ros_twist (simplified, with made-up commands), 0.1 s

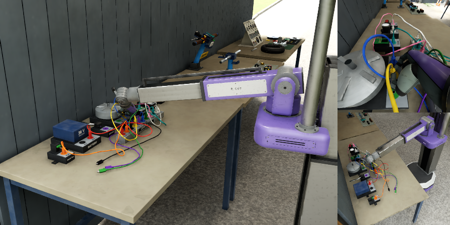R 880 -156 49, 56 -17 -81, -47 -87 -14, 0, tips 17 37 103, 19 59 103, 7 33 70, -8 29 63, -17 31 56. Base. Camera 87 1556 805, 27 -89 -37, -95 -30 1

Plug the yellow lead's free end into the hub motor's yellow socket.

twist: {linear: {x: -0.002, y: 0.000, z: -0.023}, angular: {x: 0.00, y: 0.00, z: 0.00}}
gripper: {position: 0.001}
thumb: {thumb_x: 0.000, thumb_y: 0.000, thumb_z: 0.000}
index: {index_x: 0.000, index_y: 0.000, index_z: 0.000}
middle: {middle_x: 0.000, middle_y: 0.000, middle_z: 0.000}
ring: {ring_x: 0.000, ring_y: 0.000, ring_z: 0.000}
little: {little_x: 0.000, little_y: 0.000, little_z: 0.000}
cmd_vel: {linear: {x: 0.000, y: 0.000}, angular: {z: 0.00}}
